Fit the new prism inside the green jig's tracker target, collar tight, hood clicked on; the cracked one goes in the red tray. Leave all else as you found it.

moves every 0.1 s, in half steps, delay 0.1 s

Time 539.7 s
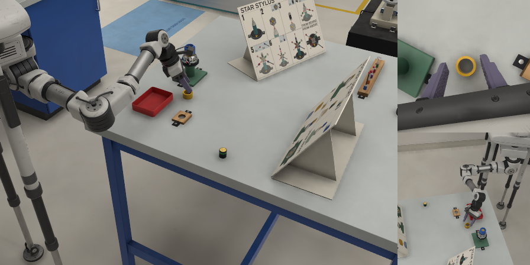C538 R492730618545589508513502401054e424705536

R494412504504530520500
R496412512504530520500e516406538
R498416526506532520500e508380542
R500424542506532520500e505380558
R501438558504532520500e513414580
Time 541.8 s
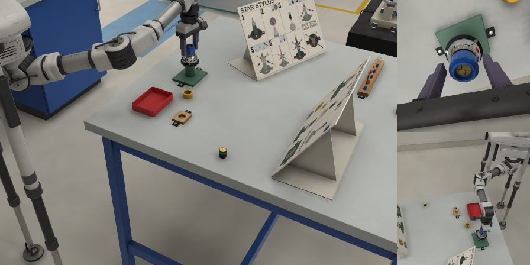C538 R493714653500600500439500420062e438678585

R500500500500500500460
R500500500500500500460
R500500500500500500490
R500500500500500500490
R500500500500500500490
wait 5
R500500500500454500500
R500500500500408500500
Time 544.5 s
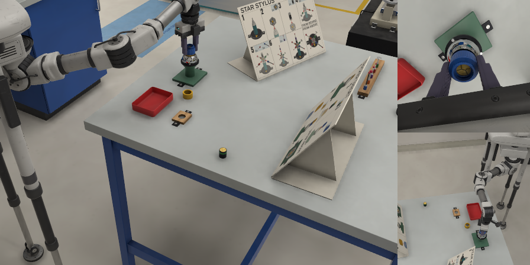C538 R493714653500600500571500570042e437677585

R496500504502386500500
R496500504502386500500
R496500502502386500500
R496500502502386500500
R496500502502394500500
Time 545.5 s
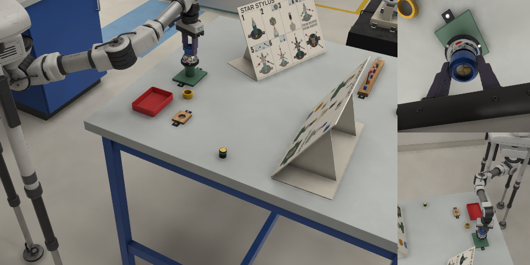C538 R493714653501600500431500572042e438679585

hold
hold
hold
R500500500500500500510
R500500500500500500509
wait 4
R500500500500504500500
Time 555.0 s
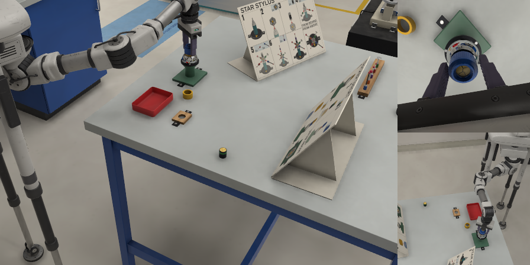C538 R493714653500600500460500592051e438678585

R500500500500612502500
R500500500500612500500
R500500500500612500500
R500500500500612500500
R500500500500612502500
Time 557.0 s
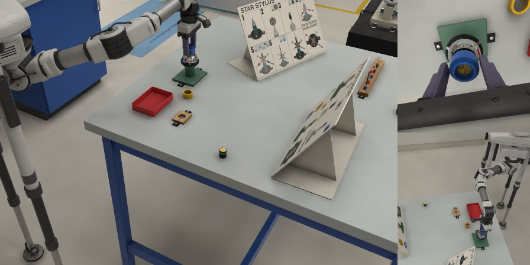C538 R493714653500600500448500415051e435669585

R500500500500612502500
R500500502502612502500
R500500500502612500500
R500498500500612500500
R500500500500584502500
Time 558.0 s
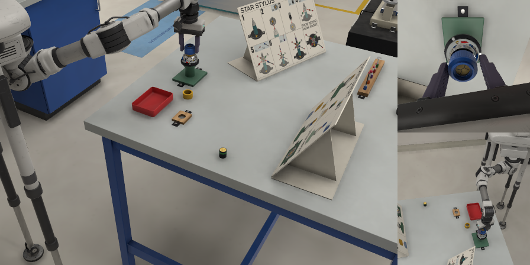C538 R493714653500600500404500529051e434665586

R500500500500500500460
R500500500500500500460
R498500502500500500490
R498500502500472500490
R498500500500428500490
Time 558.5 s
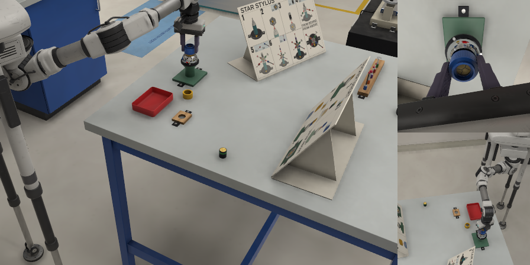C538 R493714653500600500404500527042e434665586

R498500500500396498500
R498500500500388498500
R498500500500386498500
R500500502500386498500
R500500502500386498500
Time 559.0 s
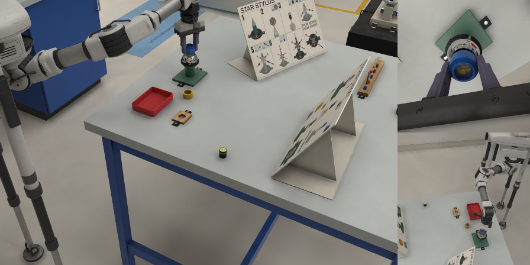C538 R493714653500600500421500438042e435668585

R500500502500386498500
R500500502502386498500
R500500502502386498500
R500500502502388498500
R500500502502388498500
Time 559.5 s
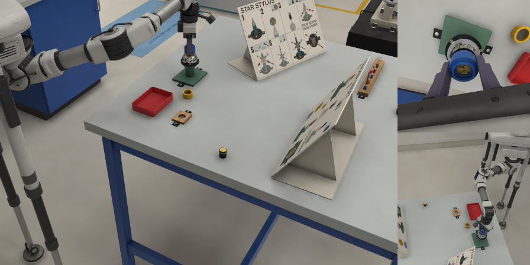C538 R492714653500600499513499401042e436670585

R500502504502386498500
R500502504502386500500
R500502504502388500500
R500502504502388500500
R500502504502386500500
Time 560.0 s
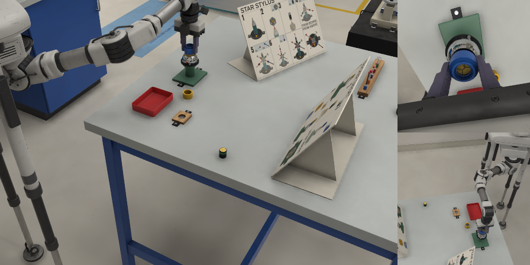C538 R493714653500600499591500459042e436673585

R498502504502386500500
R498502504502386500500
R498502504502388500500
R498502504502388500500
R498502504502386498500
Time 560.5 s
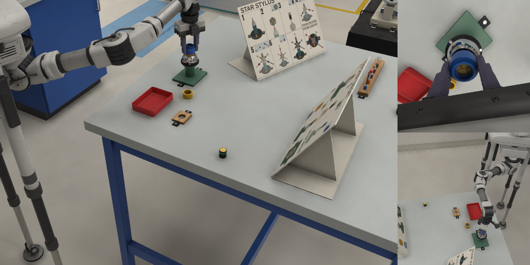C538 R493714653500600500588500548042e437675585

R496502504502386498500
R496502504500386498500
R496502502500386498500
R496502502502386500500
R496502502500388500500
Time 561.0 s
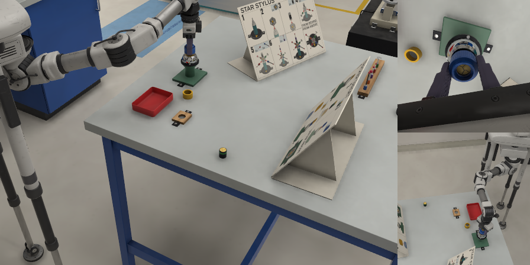C538 R493714653501600500494500600042e437676585

R496502502500388500500
R496502502502416500500
R496502502500458500500
hold
hold
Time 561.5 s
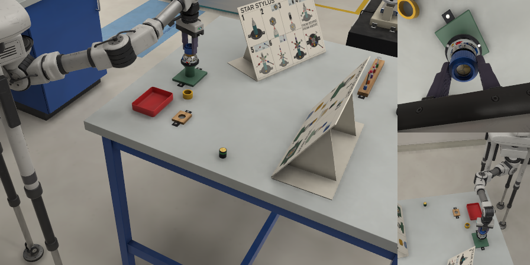C538 R493713653501600500431500573042e437677586

R500500500
hold
hold
hold
hold
R500500500500500500510
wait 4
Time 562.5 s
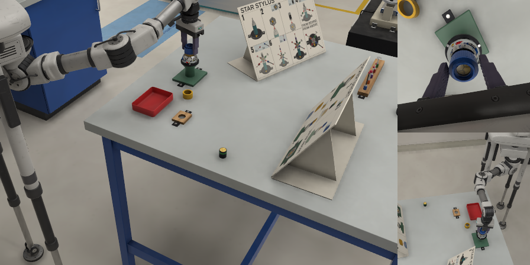C538 R493713653500600500431500573052e437677586

hold
R498500500500522500500
R498502500500564502500
R498502500500598502500
R498500502500610500500
R500500500500612500500
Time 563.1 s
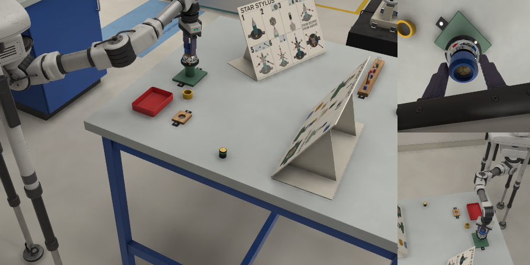C538 R493714653500600500465500594052e437677586

R500500500500612500500
R500500500500612502500
R500500500502612502500
R500500500500612500500
R500500500500612500500
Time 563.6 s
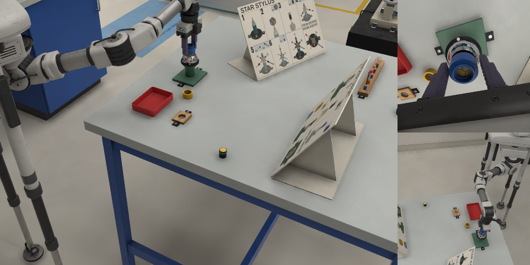C538 R493714653500600500554500584052e437675585

R500498502500612500500
R500500500500612502500
R500500500500612502500
R500500500500612500500
R500498500500612500500
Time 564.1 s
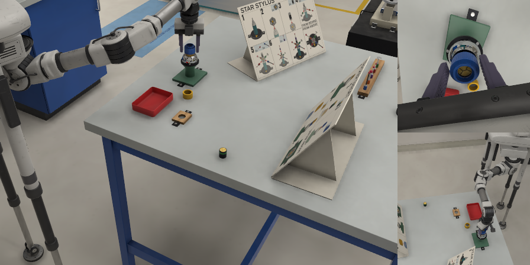C538 R493714653500600500599500487052e436673585

R500500500500612500500
R500500500500612500500
R500500500500612502500
R500500500500612502500
R500500500500612500500
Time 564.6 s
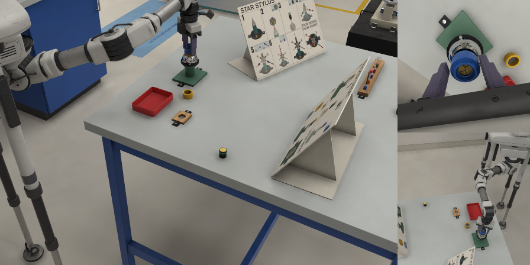C538 R492714653500600500540500408052e436671585

R500500500500612500500
R500498500500612500500
R500498500502612502500
R500500500502612502500
R500500500500612502500
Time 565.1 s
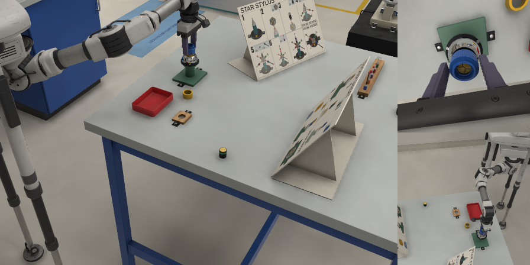C538 R492714653500600500443500418052e435668585

R500500500500612502500
R500500500500612500500
R500500500500612500500
R500498502500592502500
R500500500500548502500
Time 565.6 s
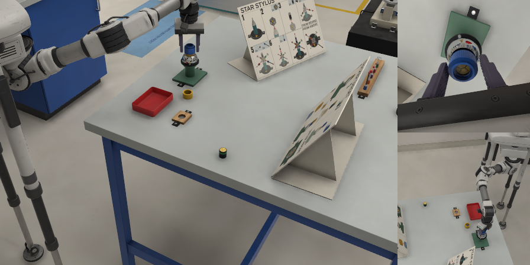C538 R493714653501600500400501497052e433664586

hold
hold
R500500500500500500500
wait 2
R500500500500500500460
R500500500500500500460
R500500500500500500460
hold
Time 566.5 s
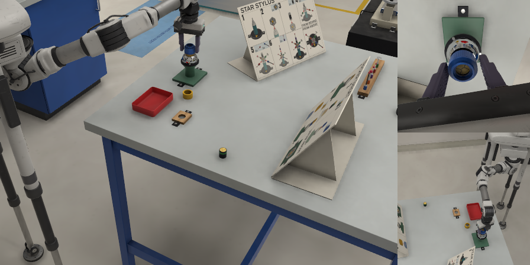C538 R493714653500600500404500528052e433664586

R500500500500500500460
R498500502500500500490
R498500502500478500490
R498500502500436500490
R498500502500402500500
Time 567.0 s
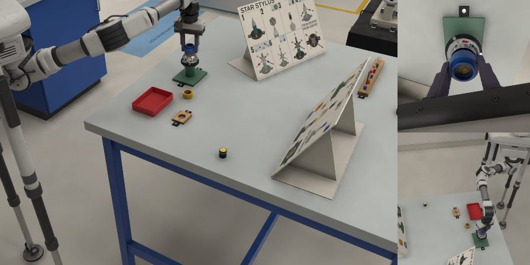C538 R493714653500600500403500523042e433664586

R498500500500388498500
R498500500500386498500
R500500502500386498500
R500500502500386498500
R500500502500386498500
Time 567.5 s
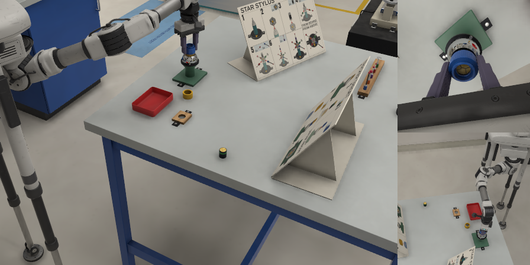C538 R493714653500600500419500442042e434667586

R500500502502388498500
R500500502502388498500
R500500502502386498500
R500500504502386498500
R500500504502386498500
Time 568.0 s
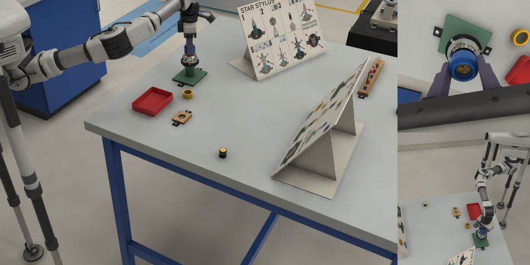C538 R492714653500600499518499402042e435670585

R500500504502386498500
R500500504502386498500
R500500504502386500500
R500500506502386500500
R500500506502388498500
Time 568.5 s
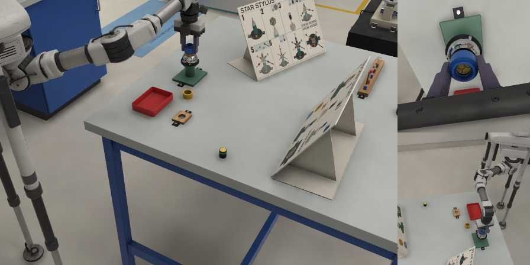C538 R493713653500600500594500465042e436672585

R498500506502388498500
R498500506502386498500
R498500506500386498500
R496500504500386498500
R496500504502386500500
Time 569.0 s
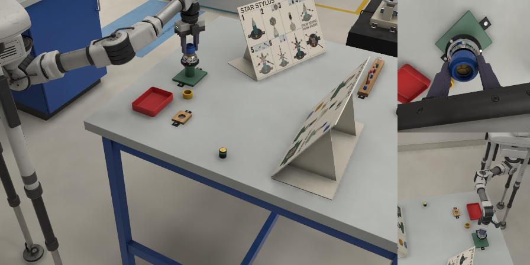C538 R493713653500600499579500561042e437674585

R496500504502386500500
R496500504502386500500
R496502504502386500500
R496502504502386500500
R496502502500386500500
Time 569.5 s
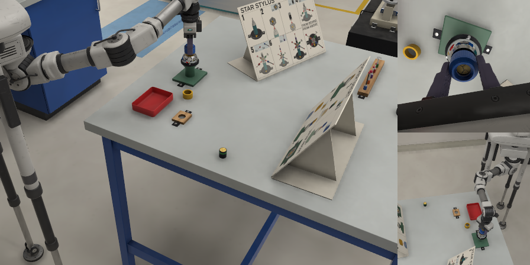C538 R493713653500600500488500599042e437676586

R496502502500406500500
R496502502500450500500
hold
hold
R500500500
